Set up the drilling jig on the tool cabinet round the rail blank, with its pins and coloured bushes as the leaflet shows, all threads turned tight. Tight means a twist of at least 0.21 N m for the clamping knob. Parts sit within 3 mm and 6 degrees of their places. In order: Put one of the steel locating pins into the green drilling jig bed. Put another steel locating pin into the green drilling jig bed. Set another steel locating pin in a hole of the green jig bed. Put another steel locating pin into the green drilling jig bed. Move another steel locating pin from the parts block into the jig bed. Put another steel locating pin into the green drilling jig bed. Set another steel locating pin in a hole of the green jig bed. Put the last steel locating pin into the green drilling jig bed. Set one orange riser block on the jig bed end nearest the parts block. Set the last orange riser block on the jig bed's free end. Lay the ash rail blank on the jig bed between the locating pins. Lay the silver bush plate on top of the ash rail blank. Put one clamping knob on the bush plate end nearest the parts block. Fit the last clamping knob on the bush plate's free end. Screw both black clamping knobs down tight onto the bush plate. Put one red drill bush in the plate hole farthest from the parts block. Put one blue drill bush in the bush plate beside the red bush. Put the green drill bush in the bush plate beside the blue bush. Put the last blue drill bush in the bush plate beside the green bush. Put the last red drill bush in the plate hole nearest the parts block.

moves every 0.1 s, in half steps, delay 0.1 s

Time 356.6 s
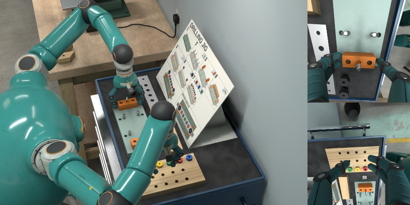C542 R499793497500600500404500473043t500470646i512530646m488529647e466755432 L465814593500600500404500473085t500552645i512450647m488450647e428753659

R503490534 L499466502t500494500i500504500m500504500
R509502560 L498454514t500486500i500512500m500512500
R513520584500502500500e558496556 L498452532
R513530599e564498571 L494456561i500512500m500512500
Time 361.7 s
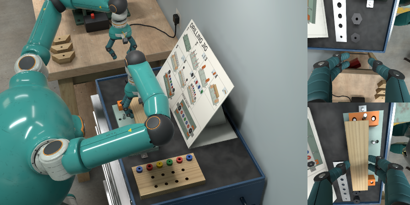C542 R474802568501600500404500473038t500472645i512528646m488528646e495751496 L459794642500600500404499473043t500531646i512471646m488471646e394752676

R486514498500498500500
R498516499
R500510500
hold
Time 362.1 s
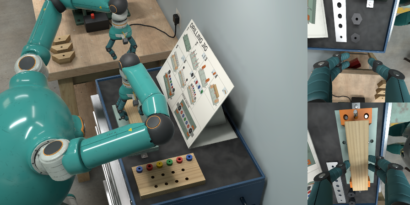C542 R472805568501600500404500472038t500472645i512528646m488528646e495752496 L459794642499600500404499473043t500531646i512471646m488471646e394752676

hold
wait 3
R500502500
R499506502498500499500
R501510502
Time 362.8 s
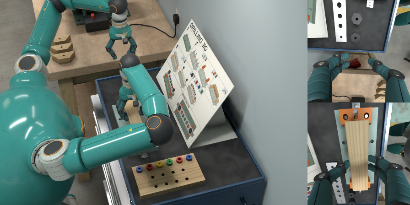C542 R472806567501600499404500472038t500472645i512528646m488528646e495752496 L459794642500600500404499473043t500531646i512471646m488471646e394752676

R502510501
R500510500
R500510500 L500500500
R500510500
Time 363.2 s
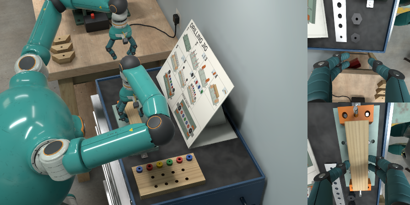C542 R472808568501600499404500472038t500472645i512528646m488528646e495753497 L459794642500600500404499473043t500531646i512471646m488471646e394752676

R500510500
R500510500
R500510500
R500510500
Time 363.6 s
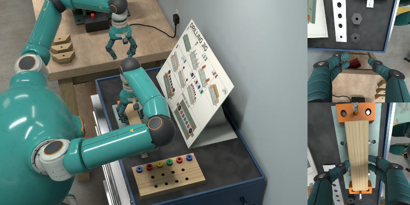C542 R472811568501600499404500472038t500472645i512528646m488528646e496754497 L459794642500600500404499473043t500531646i512471646m488471646e394752676

R500510500
R500510500
R500510500
R500508500
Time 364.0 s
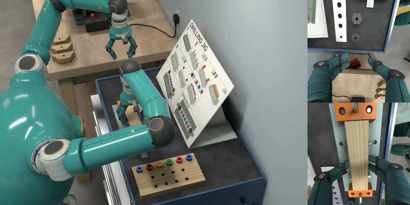C542 R472813568501600499404500472038t500472645i512528646m488528646e496755497 L459794642500600500404499473043t500531646i512471646m488471646e394752676

R500504500
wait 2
R500500500t500510497i500492498m500492498
Rt500501500i500499500m500499500
Rt500499500i500502500m500501500
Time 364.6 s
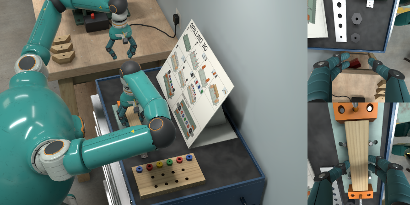C542 R472814568501600499404500472039t500472645i512528646m488528646e496756497 L459794642500600500404499473043t500531646i512471646m488471646e394752676

Rt500498500i500503500m500503500
Rt500497500i500504500m500504500
Rt500497500m500504500
Rt500497500
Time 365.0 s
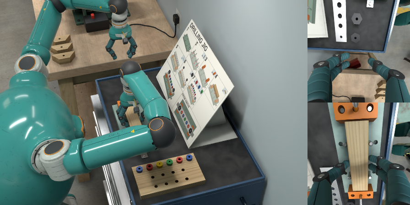C542 R472814568501600499404500472046t500469645i512532647m488531647e496756497 L459794642500600500404499473043t500531646i512471646m488471646e394752676

Rm500501500
hold
Rt500499500
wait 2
R500484500 L509496490t500504500i500496500m500496500
R501466496t500503500i500497500m500497500 L520494478
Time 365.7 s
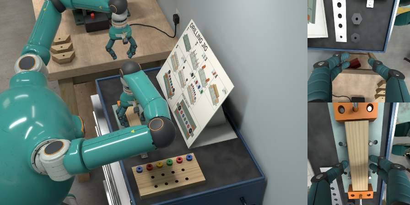C542 R472814568501600499404500472050t500466645i512533647m488533647e496756497 L459794642500600500404499473043t500531646i512471646m488471646e394752676

R508456479t500505499i500496499m500496499 L535508460
R515458458t500503500i500497500m500497500 L550528445t500501500
R526466432t500506499i500495499m500495499 L558542435
R534472412t500500501i500500501m500500501 L561548431
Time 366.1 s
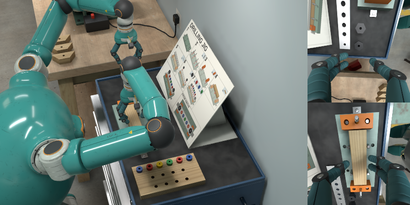C542 R474805562501600499404500472043t500470645i512529646m488530646e495752488 L468797632499600500404499473050t500534646i512467646m488467646e408753672

R536476402 L560548429
R537478400 L559548431e573510459
R537480400500500500500t500499500e464500391 L556550438
R537480400e456498400 L547548446
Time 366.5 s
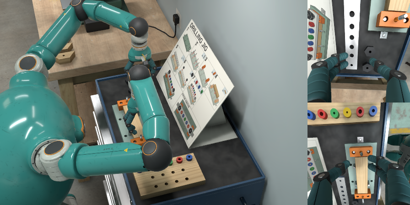C542 R482800543501600499404500472043t500470646i512530647m488530647e492753470 L479807619499600500404499473050t500534646i512467646m488467646e421755665

R536476402 L530538464
R534480401 L514532485
R536476402 L505516497
R536480404 L501510498
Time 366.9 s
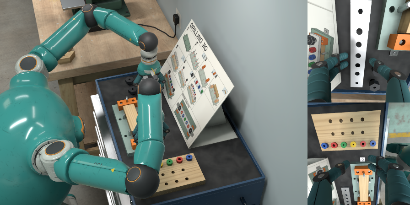C542 R491795519500600500404500472043t500469646i512530647m488530647e479754445 L487816611499600500404499473050t500534646i512467646m488467646e430759660

R535482406500500500500
R531488413
R523502438
R514512464
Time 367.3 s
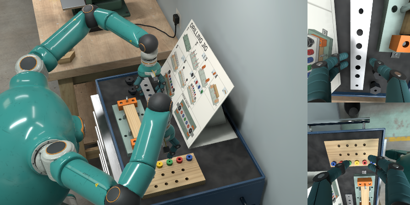C542 R498792500500600500404500472043t500469646i512530647m488530647e468755433 L487817611499600500404499473050t500534646i512467646m488467646e430759660

R508510486
R503504497
hold
L500500500
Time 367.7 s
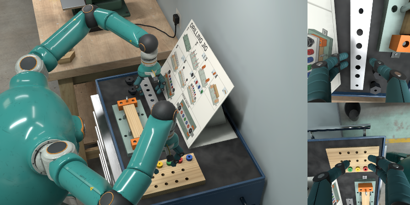C542 R499793497500600500404500472043t500469646i512530647m488530647e467756432 L487817611499600500404499473050t500534646i512467646m488467646e430759660

L500502500
L500510500
L502520501
L502524501
L500520500
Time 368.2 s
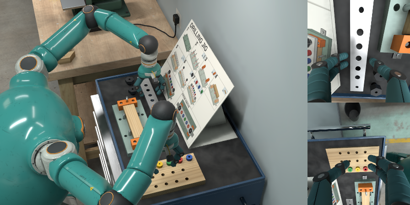C542 R499793497500600500404500472043t500469646i512530647m488530647e467756432 L487819611499600500404499473050t500534646i512467646m488467646e430761660

L498512499
hold
hold
Lt500496500i500504500m500504500
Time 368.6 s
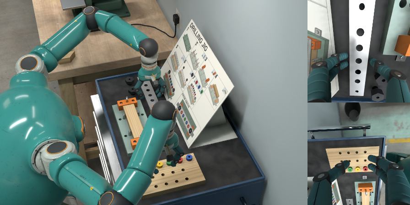C542 R499793497500600500404500472043t500469646i512530647m488530647e467756432 L487821611499600500404499473050t500534646i512467646m488467646e430761660

Lt500495500
Lt500495500i500505500m500505500
Lt500495500i500505500m500505500
Lt500495500m500500501
Lt500499500i500500501
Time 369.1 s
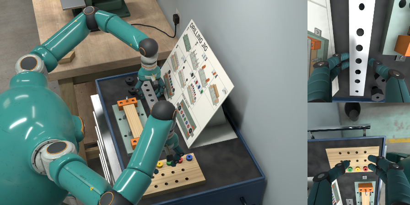C542 R499793497500600500404500472043t500469646i512530647m488530647e467756432 L487821611499600500404499473042t500529646i512471647m488471647e430761660

Lt500487496i500509498m500509498
Lt500476491i500518495m500519495
Lt500468486i500525491m500526491
Lt500470487
Lt500469487i500526492m500526492
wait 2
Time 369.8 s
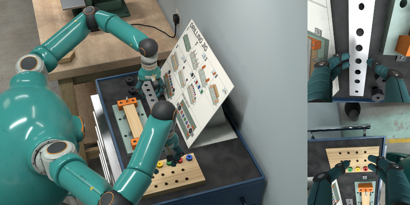C542 R499793497500600500404500472043t500469646i512530647m488530647e467756432 L487821611500600500404500473038t500527645i512472646m488472646e430761660

L500486500
L499470498
L496448482
L489438464
L479444437
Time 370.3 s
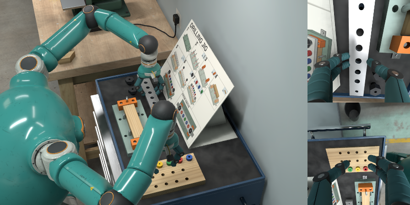C542 R499793497500600500404500472043t500469646i512530647m488530647e467756432 L486816610499600500404499473038t500527645i512472646m488472647e430759659

L472456416
L469462407e523468459
L467464406e522464454
L467464406e526466449
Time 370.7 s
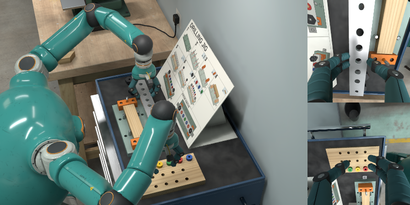C542 R499793497500600500404500472043t500469646i512530647m488530647e467755432 L480805591499600500404499473038t500527645i512472646m488472647e436750649

L469468407e525472444
L471474414498500499500e522476448
L474484427e518482455
L483500454
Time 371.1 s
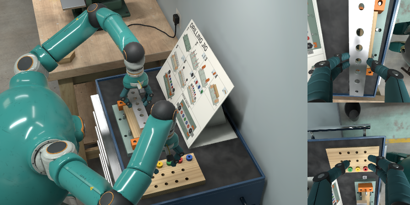C542 R499793497500600500404500472043t500469646i512530647m488530647e467755432 L474799574499600500404500473038t500527645i512472646m488472647e440746640

L491510479
L498514493
L501506498
hold
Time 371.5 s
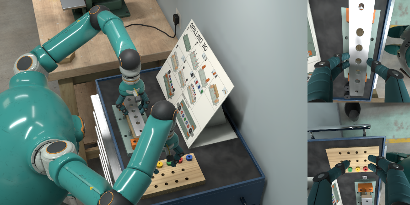C542 R499793497500600500404500472043t500469646i512530647m488530647e467755432 L472801567499600500404499473038t500527645i512472646m488472647e442746636

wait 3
L500498500
hold
hold
L498500499
L498504499
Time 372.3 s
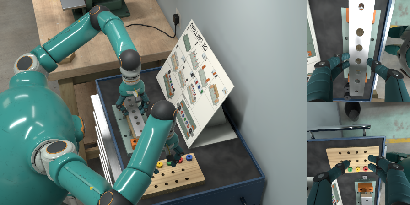C542 R499793497500600500404500472043t500469646i512530647m488530647e467755432 L471801567499600500404499473038t500527645i512472646m488472647e442746636

L498508499502500499500
L498510499
L498510499
L498510499t500470488i500526491m500526491
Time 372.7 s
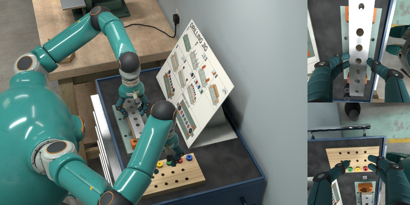C542 R499793497500600500404500472043t500469646i512530647m488530647e467755432 L471803567500600501404500473038t500527645i512472646m488472647e443746636

L500510500
L500510500
L500510500
L500508500
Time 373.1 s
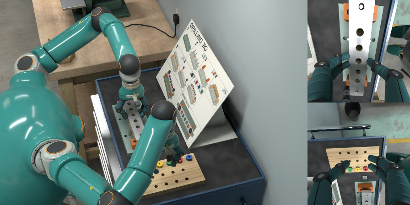C542 R499793497500600500404500472043t500469646i512530647m488530647e467755432 L471806567500600501404500473038t500527645i512472646m488472647e443748637

L500508500
L498510499
L498510499
L500510500
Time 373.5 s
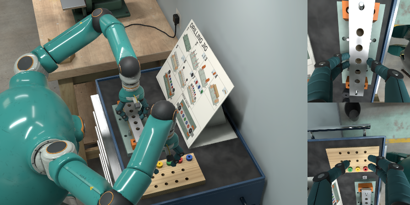C542 R499793497500600500404500472043t500469646i512530647m488530647e467755432 L471808567500600501404500473038t500527645i512472646m488472647e444749637

L500508500
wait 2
L500502500t500484495i500514496m500514496
Lt500501500i500501500m500501500
Lt500501500i500499500m500499500
Lt500502500i500497500m500497500
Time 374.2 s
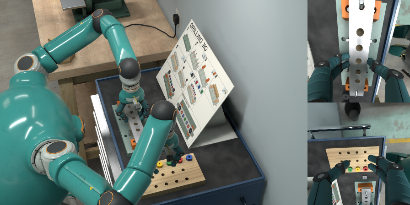C542 R499793497500600500404500472043t500469646i512530647m488530647e467755432 L471809567500600501404500473041t500529645i512471647m488471647e444750637

Lt500503500i500496500m500496500
Lt500505500i500495500m500495500
Lt500505500i500497500m500497500
hold
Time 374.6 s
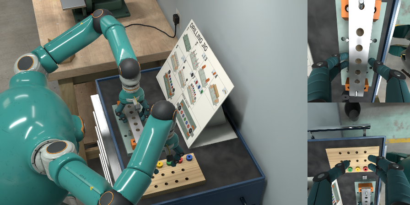C542 R499793497500600500404500472043t500469646i512530647m488530647e467755432 L471810567500600501404500473050t500533645i512466647m488466647e444750637

hold
hold
L500484500
L499470502t500496500i500504500m500504500
L500464516500494500500i500503500m500503500
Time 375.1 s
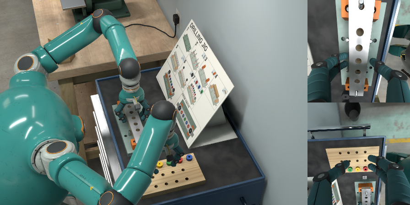C542 R499793497500600500404500472043t500469646i512530647m488530647e467755432 L471808567500600501404500473052t500535645i512466647m488466647e443749637

L499466535500488500500t500486497i500511498m500511498e479482525
L498476564500482500500t500497500i500503500m500503500e463486546
L496488586499478502500t500488497i500511498m500511498e455494563
L497498598499476502500t500505502i500497501m500497501
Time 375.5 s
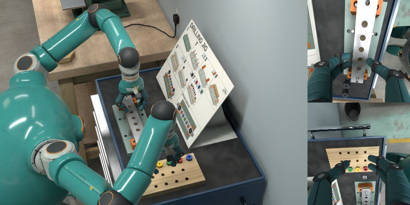C542 R499794497500600500404500472043t500469646i512530647m488530647e467756432 L471802577500600500407500463036t500526644i512473646m488473646e436746646

L496496600500474500500
L494500600500474500500
L496500600500476500500
L497504598502476501500e441510553
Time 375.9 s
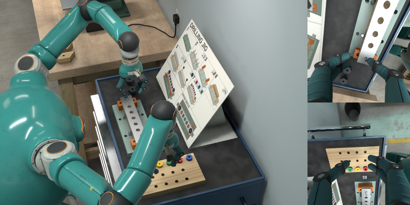C542 R499793497500600500404500472043t500469646i512530647m488530647e467756432 L470801598500600499416500446042t500530646i512471647m488471647e424749661

L497514592502476501500e443508545
L497534565500478500500
L498552539500480500500
L500550516502486501500
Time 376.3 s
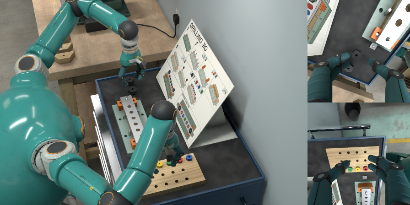C542 R499793497500600500404500472043t500469646i512530647m488530647e467756432 L469805614500600499425499434042t500530646i512471647m488471647e416751667

L501532504502492501500
L500518500
L498510499
hold
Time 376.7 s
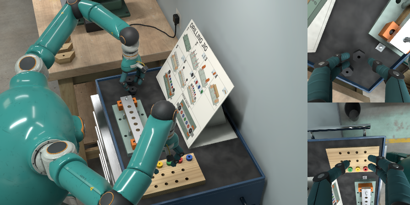C542 R499793497500600500404500472043t500469646i512530647m488530647e467756432 L469813617499600500430500429042t500530646i512471647m488471647e415754669

hold
hold
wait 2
L502512499
L502522499
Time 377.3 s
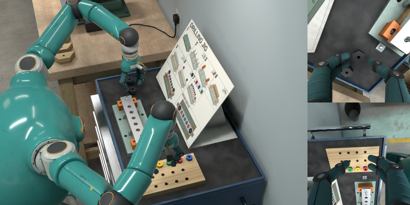C542 R499793497500600500404500472043t500469646i512530647m488530647e467756432 L469813617500600500430500429042t500530646i512471647m488471647e415754669

L501526498
L500522500
L500514500
hold
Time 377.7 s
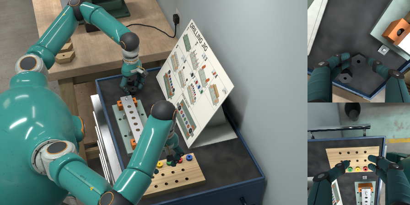C542 R499793497500600500404500472043t500469646i512530647m488530647e467756432 L469818617499600500430500429042t500530646i512471647m488471647e416756669

L500500500
Lt500495500i500504500m500504500
Li500505500m500505500
Lt500494500i500505500m500505500
Lt500494500i500505500m500505500
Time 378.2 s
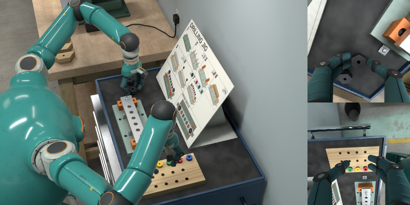C542 R499793497500600500404500472043t500469646i512530647m488530647e467756432 L469818617499600500430500429033t500525646i512475647m488475647e416757669

Lt500494500i500505500m500505500
Lt500499500i500505500m500501500
Lt500494498i500504499m500505499
Lt500487495i500508497m500509497
Lt500484494i500510496m500511496
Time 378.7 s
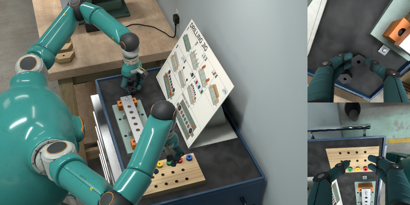C542 R499793497500600500404500472043t500469646i512530647m488530647e467756432 L469818617499600500430500429029t500523646i512477647m488477647e416757669

Lt500488496i500508497m500509497
hold
hold
L501482498
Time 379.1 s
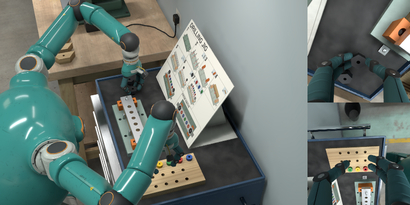C542 R499793497500600500404500472043t500469646i512530647m488530647e467756432 L469818617499600500430500429028t500522645i512478646m488477646e416757669

L506464493500502500500
L522454473500508500500e525476477
L539456446500512500500e550478457
L547464421500514500500e567480443
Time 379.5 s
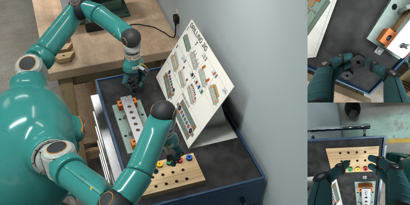C542 R499793497500600500404500472043t500469646i512530647m488530647e467755432 L472811613500600500427500432028t500522645i512478646m488477646e418754667

L545474408500516500500e569484433
L532476401500516500500e564484430
L519476395500516500500e556484430
L508478392498516499500e550484428
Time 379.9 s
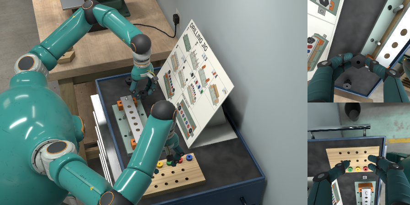C542 R499793497500600500404500472043t500469646i512530647m488530647e467756432 L481804590499600500419499442028t500522645i512478646m488477646e436749649

L501476393499516498500
L497476394501514498500
L492476395500514500500
L492476395498516499500
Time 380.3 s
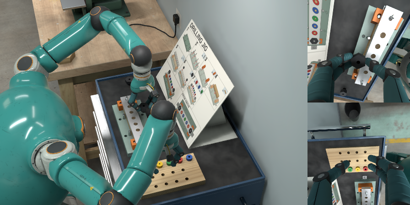C542 R499793497500600500404500472043t500469646i512530647m488530647e467755432 L480799566499600501413500451028t500522645i512478646m488477646e444746632

L492478397498516499500
L493484401500514500500e517484413
L494492414500512500500
L496504443498508499500
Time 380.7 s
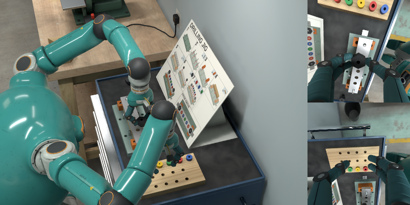C542 R499793497500600500404500472043t500469646i512530647m488530647e467755432 L479796545499600501408500461028t500522645i512478646m488477646e449743614

L498516475498504499500
L500514494
L499508498500502500500
hold
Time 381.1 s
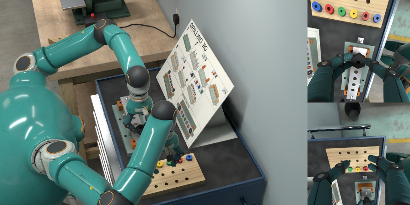C542 R499793497500600500404500472043t500469646i512530647m488530647e467755432 L479798542499600500407499463028t500522645i512478646m488477646e450744611

hold
hold
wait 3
L500502500
L498506499
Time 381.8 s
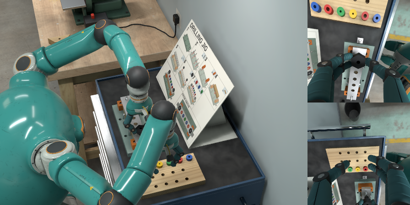C542 R499793497500600500404500472043t500469646i512530647m488530647e467755432 L479798542499600500407499463028t500522645i512478646m488477646e450744611

L498510499
L500512500
L500512500
L500512500
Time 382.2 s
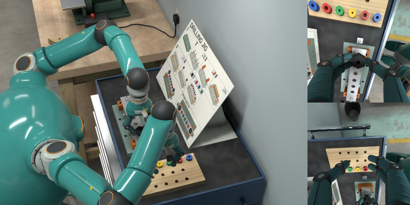C542 R499793497500600500404500472043t500469646i512530647m488530647e467755432 L478801542499600500407499463028t500522645i512478646m488477646e450746611

L500510500
L500510500
L500508500
hold
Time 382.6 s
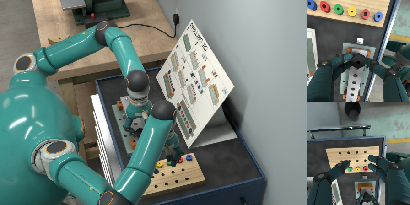C542 R499793497500600500404500472043t500469646i512530647m488530647e467755432 L478803542499600500407499463028t500522645i512477646m488477646e451746611

Lt500487496i500509498m500510497
Lt500486495i500511497m500511497
Lt500484494i500512496m500512496
L500500500
hold
Li500511497
hold
Lt500490497i500507498m500507498
Lt500498500i500501500m500501500
Lt500501500i500499500m500499500
Lt500503500i500498500m500498500
Lt500503500i500497500m500497500
Lt500506500i500495500m500495500
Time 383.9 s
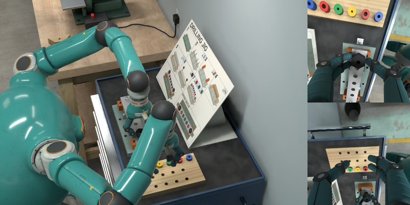C542 R499793497500600500404500472043t500469646i512530647m488530647e467755432 L478803542499600500407499463032t500525646i512476646m488475646e451747611

Li500495500
Lt500504500i500497500
hold
hold
hold
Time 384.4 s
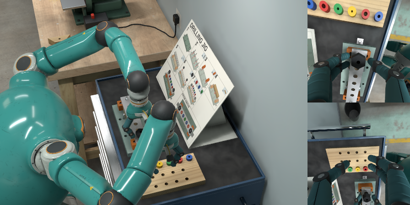C542 R499793497500600500404500472043t500469646i512530647m488530647e467755432 L478803542499600500407499463043t500530646i512471646m488471646e451747611

hold
L500484500
L499470502500496500500
L498464516500480500500
L495470534500462500500
